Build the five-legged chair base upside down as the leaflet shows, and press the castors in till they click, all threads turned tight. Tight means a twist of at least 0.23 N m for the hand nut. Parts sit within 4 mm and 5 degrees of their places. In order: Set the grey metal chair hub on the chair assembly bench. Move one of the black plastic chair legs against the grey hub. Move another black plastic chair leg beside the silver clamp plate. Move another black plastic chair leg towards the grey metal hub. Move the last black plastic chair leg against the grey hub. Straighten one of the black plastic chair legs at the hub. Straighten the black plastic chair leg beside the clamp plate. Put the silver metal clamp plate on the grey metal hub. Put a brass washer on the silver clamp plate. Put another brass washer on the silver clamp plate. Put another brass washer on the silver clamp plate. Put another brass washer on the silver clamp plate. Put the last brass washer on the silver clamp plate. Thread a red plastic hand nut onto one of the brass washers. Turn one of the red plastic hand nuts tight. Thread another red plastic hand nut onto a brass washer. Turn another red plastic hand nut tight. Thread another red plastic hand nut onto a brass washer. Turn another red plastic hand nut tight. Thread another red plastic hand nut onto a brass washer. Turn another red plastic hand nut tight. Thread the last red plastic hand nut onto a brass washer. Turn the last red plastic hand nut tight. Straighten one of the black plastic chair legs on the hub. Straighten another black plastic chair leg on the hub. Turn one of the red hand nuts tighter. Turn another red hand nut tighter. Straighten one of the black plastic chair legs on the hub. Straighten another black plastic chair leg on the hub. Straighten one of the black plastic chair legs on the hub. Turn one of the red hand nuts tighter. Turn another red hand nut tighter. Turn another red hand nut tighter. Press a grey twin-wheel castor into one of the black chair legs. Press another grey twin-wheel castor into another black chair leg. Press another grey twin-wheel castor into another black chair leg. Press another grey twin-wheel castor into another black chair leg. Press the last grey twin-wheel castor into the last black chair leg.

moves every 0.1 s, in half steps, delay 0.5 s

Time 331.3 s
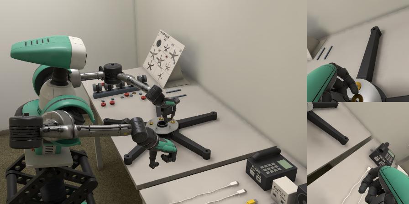C528 R504697495500600500581500559018t516524606i517569608m506544575r490540567l481534562e405636461 L515720613505600502451504413009t517470607i518437608m507455565r490458558l479459552e445675655

L503526503
L503518501
L500512500499500498500
L500510500
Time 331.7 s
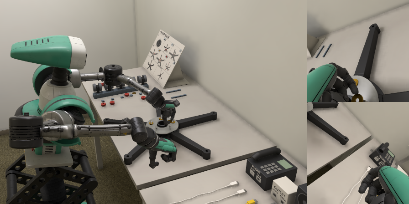C528 R504697495500600500581500559018t516524606i517569608m506544575r490540567l481534562e405636461 L514722612505600501452504412009t517470607i518437608m507455565r490458558l479459552e445675654

hold
hold
hold
L497508499
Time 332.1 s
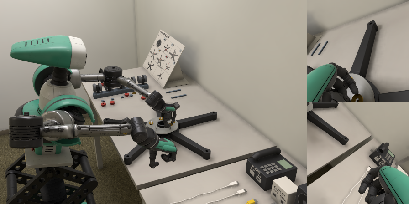C528 R504697495500600500581500559018t516524606i517569608m506544575r490540567l481534562e405636461 L515727612507600499452502412009t517470607i518437608m507455565r490458558l479459552e444678656

L497516499
L500522500
L500520500e501502497
L500512500
hold
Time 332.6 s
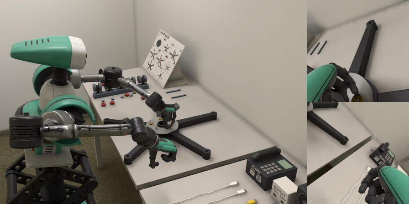C528 R504697495500600500581500559018t516524606i517569608m506544575r490540567l481534562e405636461 L515728612508600499452502412009t517470607i518437608m507455565r490458558l479459552e444679656

hold
Lt500498499i501505498
Lt500499499i500502499
Lt500501500i500499500
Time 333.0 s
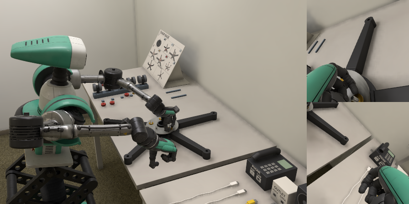C528 R504697495500600500581500559018t516524606i517569608m506544575r490540567l481534562e405636461 L515732612508600498452502412009t517470607i518437608m507455565r490458558l479459552e444680656

Lt500502500i500498500
Lt500503500i500497500
Lt499506501i499493500m500501503r500501502l500501502
Lt500506500i499493499m500500506r500502504l501502503
Lm500500506r500503504l500501505
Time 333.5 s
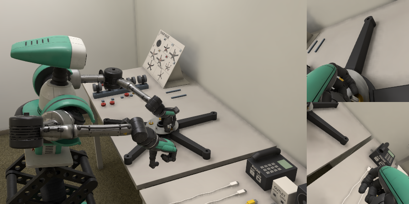C528 R504697495500600500581500559018t516524606i517569608m506544575r490540567l481534562e405636461 L515733612508600499452502412009t517470607i518437608m507455565r490458558l479459552e444680655

Li500498500m500500505r500502503l500501504
Lm500501504r500500502l500500503
Lr500500502
Lr500500502l500500502
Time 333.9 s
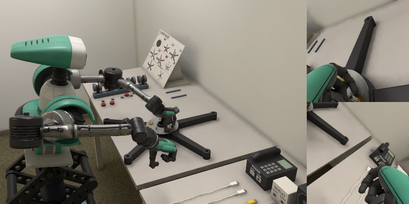C528 R504697495500600500581500559018t516524606i517569608m506544575r490540567l481534562e405636461 L515733612508600499452502412014t517474607i517433608m507456566r490458558l479459553e444680655

L500498500r500500502
L500484500
L500464500m499499501r500499501
L500448500501500504500
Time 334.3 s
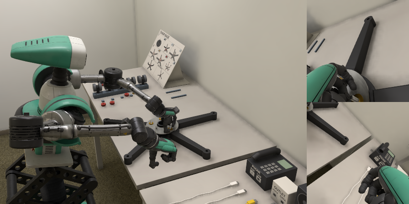C528 R504697495500600500581500559018t516524606i517569608m506544575r490540567l481534562e405636461 L515733612508600499452502412021t517478607i517428608m507457573r490460563l479461558e444680655

L500442500501500508500
L500448500502500512500
L502458499502500510500m501500500e508464486
L502478499500500506500e505472492
L500490500
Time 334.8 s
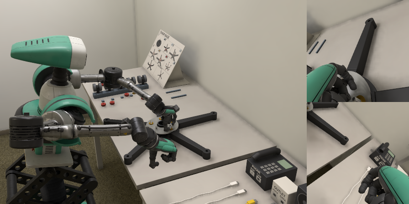C528 R504697495500600500581500559018t516524606i517569608m506544575r490540567l481534562e405636461 L515729612508600498452502412021t517478607i517428608m506457574r491460565l478461560e444679656

hold
hold
Rt500498500i499504500l499504497 L500500500
Rt499494500i499509500
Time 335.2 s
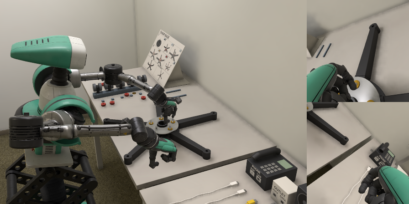C528 R504697495500600500581500559018t516524606i517569608m506544575r490540567l481534562e405636461 L515719612501600500452500412021t517478607i517428608m506456575r491460566l478461560e446673654

Rt498489507i498514507
Rt499486514i499516516l500502500
Rt499484516i499515515
Rt500481511i500517508
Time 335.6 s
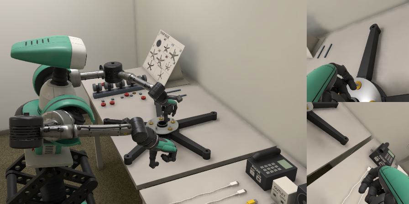C528 R504697495500600500581500559018t516524606i517569608m506544575r490540567l480534562e405636461 L515718612500600500452500412021t517478607i517428608m507456575r491460566l478461560e446671653

Rt499482503i500515501
Rt501488499
Rt500493498
hold
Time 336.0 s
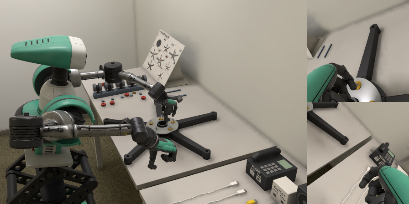C528 R504697495500600500581500559041t515510617i515588621m506544575r490540567l479538559e405636461 L515718612500600500452500412021t517478607i517428608m507456575r491460566l478461560e446671653

Rt500499500
hold
hold
L491494527500506500500
